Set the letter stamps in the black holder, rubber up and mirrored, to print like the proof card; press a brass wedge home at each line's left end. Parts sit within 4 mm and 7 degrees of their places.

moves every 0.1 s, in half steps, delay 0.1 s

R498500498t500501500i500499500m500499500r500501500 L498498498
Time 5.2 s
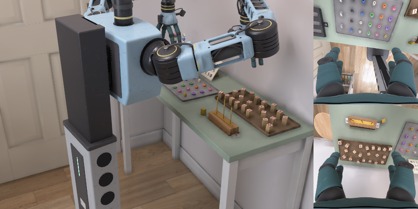C528 R584640599500600500443500583112t519434631i519566631m481566631r481434631e578595524 L513645666500600500557500418112t519566631i519434631m481434631r481566631e439602684

Rt500512500i500488500m500488500r500512500 L490504508500496500500
L476512524500488500500
R498498498t500511500i500489500m500489500r500511500 L456524544500478500500
Rt500510499i500490499m500490499r500510499 L433534563500468500500
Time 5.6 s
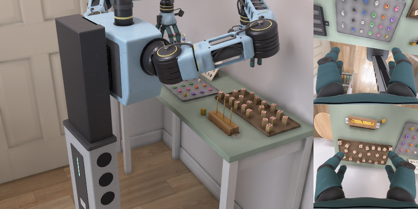C528 R584640599500600500443500583095t519445631i519556632m481556632r481444632e578596524 L511647668500600500560500420112t519566631i519434631m481434631r481566631e438603684

Rt500511500i500490500m500490500r500510500 L408542574500460500500
Rt500511500i500489500m500489500r500511500 L387546580502454500500
Rt500512500i500489500m500489500r500511500 L371548575502448500500
Rt500512500i500489500m500489500r500511500 L361548564502446500500
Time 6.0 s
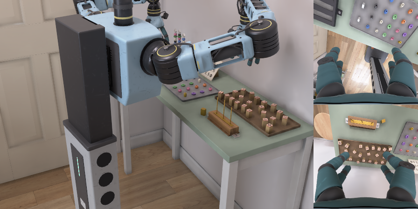C528 R584640599500600500443500583071t519457631i519545631m481545631r481455631e578595524 L495654681501600499577499436112t519566631i519434631m481434631r481566631e422609681

Rt500512500i500489500m500489500r500511500 L355552548502446502500
Rt500512500i500489500m500489500r500511500 L352556533502446502500e388538412
Rt500512500i500488500m500488500r500512500 L355566516502448502500e396538402
Rt500505500i500488500m500488500r500512500 L361578499500448502500e403532391
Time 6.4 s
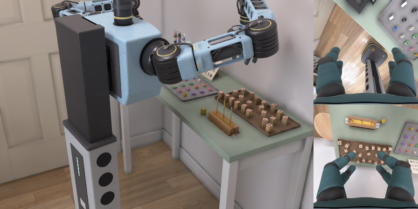C528 R584640599500600500444500583044t519472631i519532632m481532632r481468632e578596524 L471663690501600500593499464112t519566631i519434631m481434631r481566631e400616668

Rt500506500i500494500m500494500r500506500 L373594483500452502500e419524390
Ri500494500m500494500r500506500 L387610472500458502500e438514399
Rt500504499i500494498m500494498r500506498 L410624462502466502500e453504414
Rt500510497i500485495m500485495r500515495 L432634457502472502500e470500438
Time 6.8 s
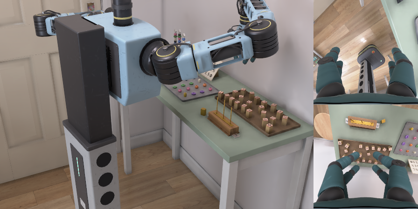C528 R584640599500600500444500583027t519479631i519523632m481523632r481477632e578596524 L449680687501600499600499491112t519566631i519434631m481434631r481566631e385621650

Rt500500499i500498500m500498500r500502500 L450642455502478500500e485502464
Rt500498501 L463648453502484500500e498508489
L475650454500488500500e511498525
L483652455500492500500e530476570
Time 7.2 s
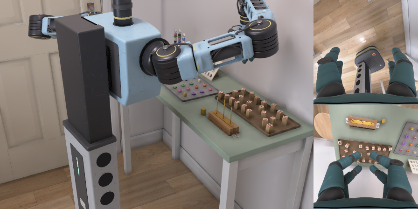C528 R584640599500600500444500583021t519481631i519518631m481518631r481482631e578596524 L441706680500600500600500504112t519566631i519434631m481434631r481566631e381621642

L489652457502494498500e562472612
L493654456502496498500e597482640
L495652458502496498500e640502655
L497652458e675536646
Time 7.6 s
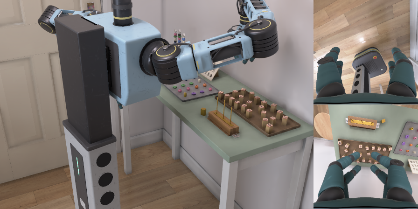C528 R584640599500600500444500583024t519480631i519520631m481520631r481480631e578596524 L439733673499600501600501508112t519566631i519434631m481434631r481566631e390618658

L501652455e674574605
L507654448e637616548
L510654443e589640497
L506654442e552648460
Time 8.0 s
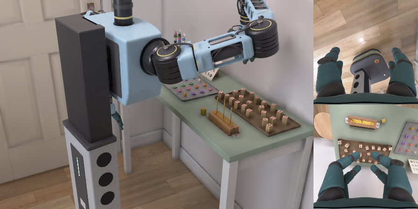C528 R584640600500600500443500582024t519480631i519520631m481520631r481480631e578596524 L439760667500600501600500508112t519566631i519434631m481434631r481566631e419628678

L501644447498498500500e530638439
L500630455e520624429
L499604465e515600430
L499578475e511574439
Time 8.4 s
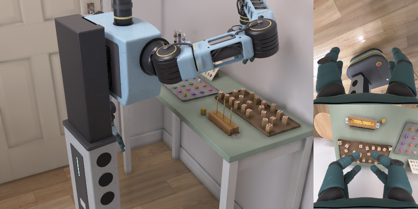C528 R584640599500600500444500583024t519480631i519520631m481520631r481480631e578595524 L440785658500600499600500509112t519566631i519434631m481434631r481566631e427652670

L499548485
L499524494
hold
hold
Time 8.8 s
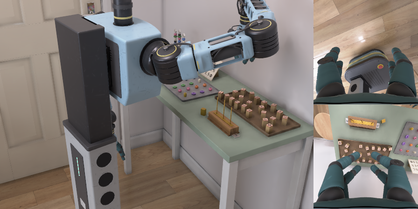C528 R584640599500600500443500583024t519480631i519520631m481520631r481480631e578595524 L440793656500600499600500509112t519566631i519434631m481434631r481566631e429662661

hold
hold
hold
hold
R499498496
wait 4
R497500497502498502500
R492502498507496508500
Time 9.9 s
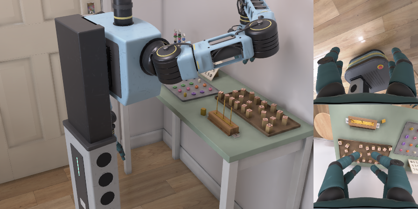C528 R584640599500600500443500582024t519480631i519520631m481520631r481480631e578595523 L440793656500600500600500509112t519566631i519434631m481434631r481566631e429663661

R485506501511492515500
R481508502520490523500
R477510503527486528500e509540467
R475506503536484534500e509550457
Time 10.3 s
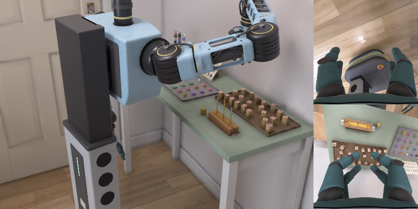C528 R581641600490599507440489579024t519480631i519520631m481520631r481480631e578598521 L440793656500600500600500509112t519566631i519434631m481434631r481566631e429663661

R475500501545482538500e507560446
R480490498554484542500e502564433
R487478493564488543500e496568421
R499466485572492538500e486568411
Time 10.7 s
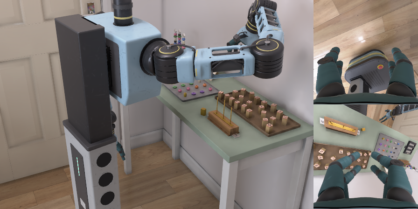C528 R577640601467589530439455566024t519480631i519520631m481520631r481480631e580607513 L440793656500600500600500509112t519566631i519434631m481434631r481566631e428663661

R516452475579498531500e475566398
R533440460583506522500e464558392
R551428444585516512500e451546385
R567420428582526499500e438528380
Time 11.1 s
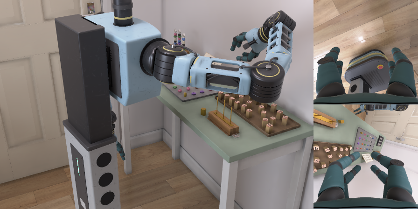C528 R579631598454560565449422536024t519480631i519520631m481520631r481480631e576618496 L440793656500600500600500509112t519566631i519434631m481434631r481566631e428663661

R578412414577536486500e428502380 L498500500
R581406407568542472500e420474389
R577400408556546457500e416446396
R566398420542546446500e416422414
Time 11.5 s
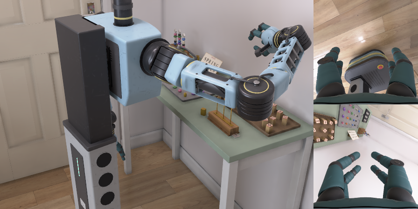C528 R593616584474528593446416510024t519480631i519520631m481520631r481480631e565619476 L440793656500600500600500509112t519566631i519434631m481434631r481566631e428663661

R551398444528546436500e421392438 Le505498497
R532406476513540431500e431368467
R507424524497532428500e447346501
R482446576483522427500e467336540
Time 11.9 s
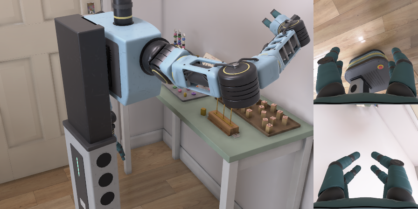C528 R603599575507516598422439516024t519480631i519520631m481520631r481480631e551604463 L440793656500600500600500509112t519566631i519434631m481434631r481566631e429663661

R459470622476516431500e485338577
R445488652477518446500e502354605
R445496650484528468500e512384613
R463500615491544492500e513420599
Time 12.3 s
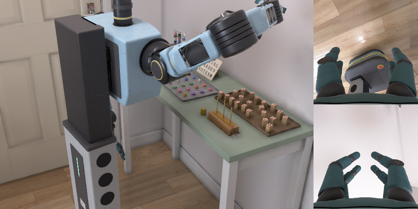C528 R597593595525522594408475530024t519480631i519520631m481520631r481480631e547576474 L440793656500600500600500509112t519566631i519434631m481434631r481566631e429663661

R491502559493560513500e511452574
R528508494492578529500e509476545
R574514422490596545500e507496514
R616520343491614561500e506516483
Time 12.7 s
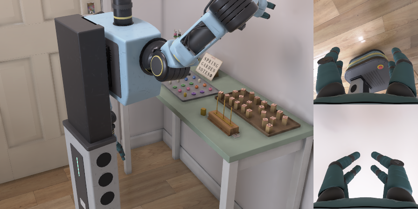C528 R598594605555529578427471562024t519480631i519520631m481520631r481480631e549564488 L440793656500600500600500509112t519566631i519434631m481434631r481566631e429663661

R639530274497624581500e508540455
R628550229507626600500e514564435
R592578225516618614500e523590429
R547600263526600616500e532608437
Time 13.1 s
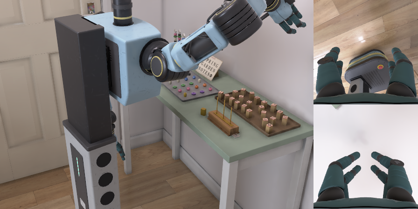C528 R620601567571563531502454589024t519480631i519520631m481520631r481480631e551571482 L440793656500600500600500509112t519566631i519434631m481434631r481566631e429663661

R511608318531578611500e535618450
R490600367534560597500e531618462
R480590393533548585500e523616470
R476578403531544572500e506608471
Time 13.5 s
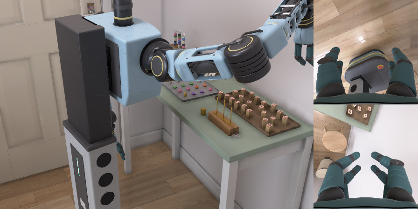C528 R622619537531592522565462566024t519480631i519520631m481520631r481480631e556591472 L440793656500600500600500509112t519566631i519434631m481434631r481566631e429663661

R474570402529540564500e496596472
R472560402525538555500
R472554404522534548500
R470546410518532541500e474560478 Le502500500
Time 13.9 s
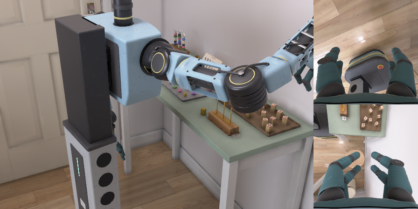C528 R617631521502594535588481544024t519480631i519520631m481520631r481480631e556608467 L440793656500600500600500509112t519566631i519434631m481434631r481566631e429663661

R472538422515528536500e474544480
R474530433510522529500e473528482
R478522450506518520500
R487514466503512513500
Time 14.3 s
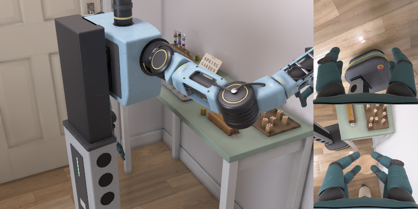C528 R612637508490589544596496529024t519480631i519520631m481520631r481480631e552618463 L440793656500600500600500509112t519566631i519434631m481434631r481566631e429663661

hold
hold
hold
hold
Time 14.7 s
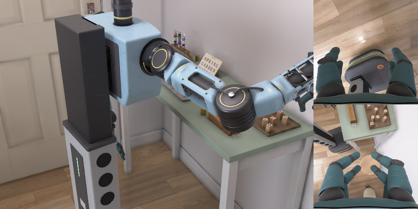C528 R611638505488588546597500526024t519480631i519520631m481520631r481480631e550619462 L440793656500600500600500509112t519566631i519434631m481434631r481566631e429663661

R496498499
hold
B502504501
B505512504
B509522508
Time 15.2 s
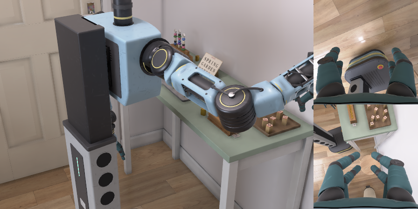C528 R611638506488588546597500526024t519480631i519520631m481520631r481480631e550619463 L440793657500600500600500509112t519566631i519434631m481434631r481566631e429663662

B513531511
B516540514
B519548516
B521554519
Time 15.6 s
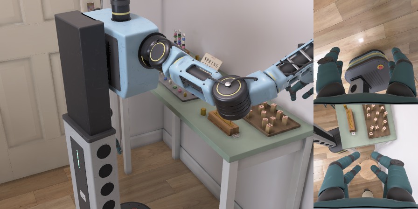C528 R609638526486588545596500529024t519480631i519520631m481520631r481480631e550619478 L433793671500600500599500512112t519566631i519434631m481434631r481566631e423663673

B523559520
B525563522
B526565522
B526566523
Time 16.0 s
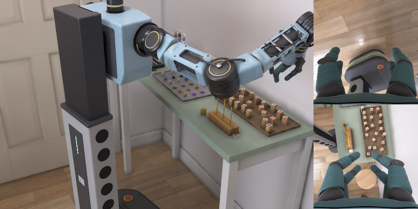C528 R605638561484588544594500535024t519480631i519520631m481520631r481480631e548619508 L420793695500600500598500518112t519566631i519434631m481434631r481566631e410663696

B525565522
B524563522
B523559520
B521554519
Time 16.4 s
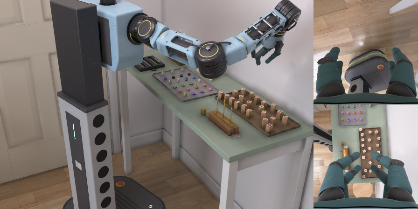C528 R597638599481588543591500541024t519480631i519520631m481520631r481480631e544619542 L404793720500600500597500525112t519566631i519434631m481434631r481566631e394663720

B519548516
B516540514
B513531511
L500498498502500500500 B509522508
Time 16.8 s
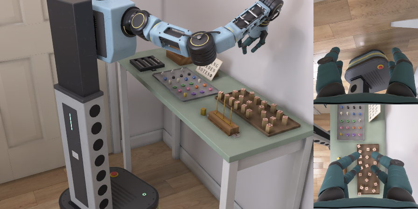C528 R590638625479588542589500545024t519480631i519520631m481520631r481480631e540620568 L392793737500600499596500529112t519566631i519434631m481434631r481566631e381663738

B505513504
hold
hold
hold
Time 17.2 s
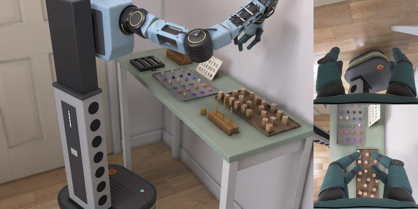C528 R588638631478588542589500546024t519480631i519520631m481520631r481480631e538620575 L389793741500600500595500530112t519566631i519434631m481434631r481566631e377663743

hold
hold
L498500500
hold
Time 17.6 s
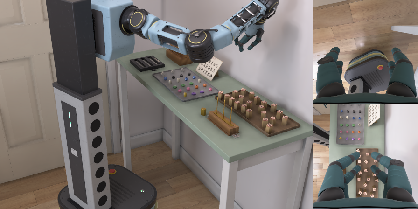C528 R589638631478588542589500546024t519480631i519520631m481520631r481480631e538619575 L389793741500600500595500530112t519566631i519434631m481434631r481566631e377663743

hold
hold
hold
hold
R498498500500514500500
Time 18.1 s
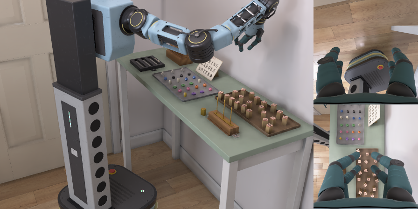C528 R589638631478588542589500546024t519480631i519520631m481520631r481480631e538619575 L389793741500600500595500530112t519566631i519434631m481434631r481566631e377663743

R500498500500530500500
R502498498500550500500
R502498498500568500500
R503498497500582500500
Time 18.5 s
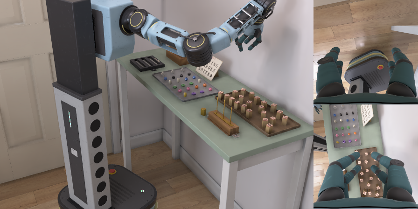C528 R589638631487588545596501528024t519480631i519520631m481520631r481480631e537622574 L389793741500600500595500530112t519566631i519434631m481434631r481566631e377663743

R505498497500592498500
R505498495500596498500e465540482
R505498495502598500500
R505498495502598500500
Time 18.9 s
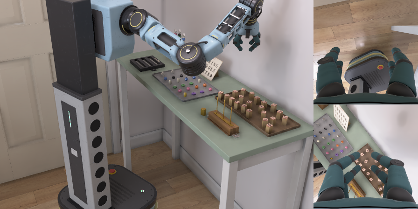C528 R591638630512589545597500474024t519480631i519520631m481520631r481480631e531630571 L389793741500600500595500530112t519566631i519434631m481434631r481566631e377663743

R506498493502598500500
R504502493500600500500e488504491
R504506491500600500500e493494492
R502514490500600500500
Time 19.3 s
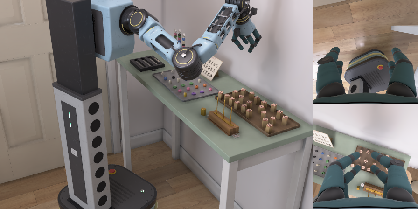C528 R593639629535588531566500424024t519480631i519520631m481520631r481480631e528633569 L389793741500600500595500530112t519566631i519434631m481434631r481566631e377663743

R502526490500598498500
R500552490500598500500
R500578490500596500500
R498612491500586500500e502490498
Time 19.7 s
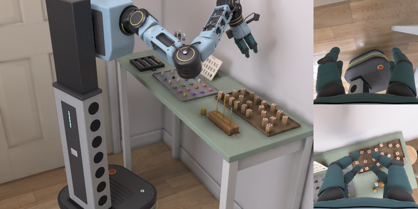C528 R594645626546588506513500401024t519480631i519520631m481520631r481480631e528632569 L389793741500600500595500530112t519566631i519434631m481434631r481566631e377663743

R498636491500572500500e500498500
R495644493500550500500e494516501
R497634495500530498500e489536506
R497606497500514498500e484546507
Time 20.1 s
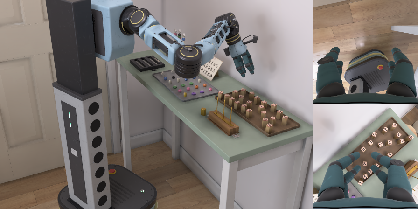C528 R594667625545588487472500404024t519480631i519520631m481520631r481480631e528631569 L389793741500600500595500530112t519566631i519434631m481434631r481566631e377663743

R496578499e484544507
R496544499e489530506
Re493516503
R498504500
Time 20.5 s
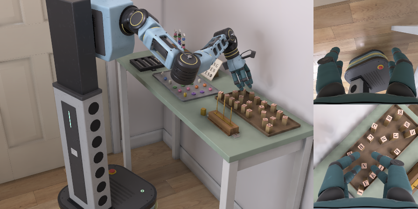C528 R594680625545588485469500405024t519480631i519520631m481520631r481480631e526638570 L389793741500600500595500530112t519566631i519434631m481434631r481566631e377663743

hold
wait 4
R498498502
hold
hold
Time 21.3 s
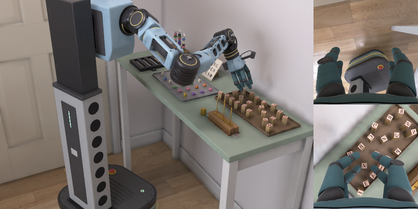C528 R594680625545588485469500405024t519480631i519520631m481520631r481480631e526639570 L389793741500600500595500530112t519566631i519434631m481434631r481566631e377663743

hold
R498512502e499512506
R499524506e496526511
R498534508e494536517
R498532510500500500500e492536517
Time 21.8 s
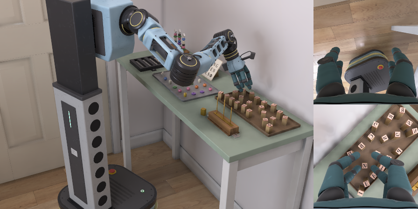C528 R594682625545588485469500405024t519480631i519520631m481520631r481480631e525640571 L389793741500600500595500530112t519566631i519434631m481434631r481566631e377663743

R496524507e494526511
hold
hold
hold
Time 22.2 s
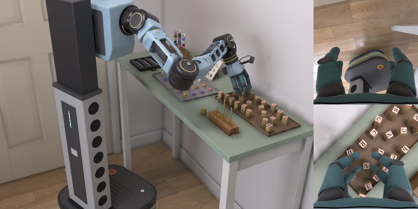C528 R594687627545588485469500405024t519480631i519520631m481520631r481480631e524645573 L389793741500600500595500530112t519566631i519434631m481434631r481566631e377663743

hold
R501504496e495508503
R501510494e491516504
R501520494e488524508
R501526496e486526507
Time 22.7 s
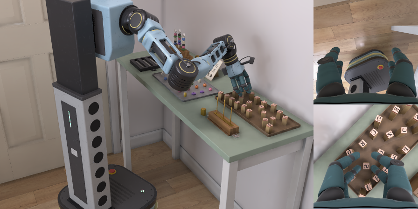C528 R594687626545588485469500405024t519480631i519520631m481520631r481480631e524646573 L389793741500600500595500530112t519566631i519434631m481434631r481566631e377663743

R498524500e488524510
R498518500e488522510
R498510500
hold
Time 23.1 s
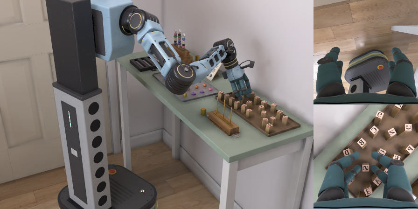C528 R594691626545588485469500405024t519480631i519520631m481520631r481480631e522650575 L389793741500600500595500530112t519566631i519434631m481434631r481566631e377663743

hold
Rt500505500i500495500m500495500r500505500
Rt500508497i500489496m500489496r500511496
Rt500504500i500496500m500496500r500504500
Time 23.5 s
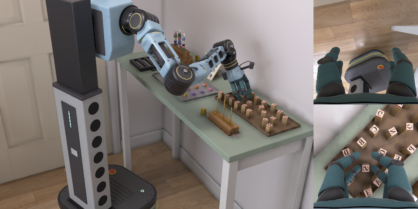C528 R594692626545588485469500405022t519481631i519519631m481519631r481481631e521651575 L389793741500600500595500530112t519566631i519434631m481434631r481566631e377663743

Rt500508497i500488495m500488495r500512495
R498498500t500513495i500480491m500477490r500523490
R498490500t500514493i500478489m500475488r500525488
R498482500t500493503i500509504m500501501r500499501e498512508
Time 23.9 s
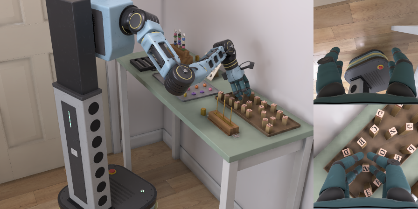C528 R594692626545588485469500405000t519491628i519506627m481514630r481486630e521651575 L389793741500600500595500530112t519566631i519434631m481434631r481566631e377663743

R498468500e497518514
R498458500t500493503m500501501
R500450500
R500456500
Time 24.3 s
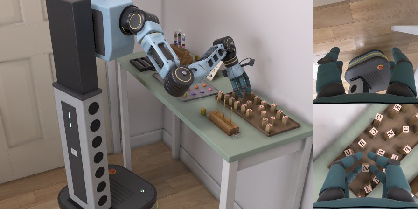C528 R594688626545588485469500405011t519486631i519513630m481516631r481484631e521653577 L389793741500600500595500530112t519566631i519434631m481434631r481566631e377663743

R500470498
Rm500498500r500501500
hold
R498498500r500502500
